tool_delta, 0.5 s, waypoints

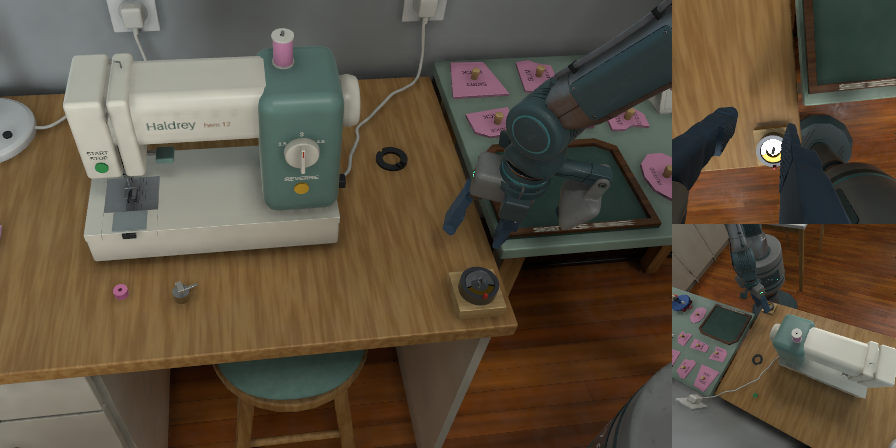R 267 736 600, -1 99 10, 97 3 -25, 57. Camera 833, 3 77 64, 100 -4 0

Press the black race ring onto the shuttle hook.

R578465502523504591500
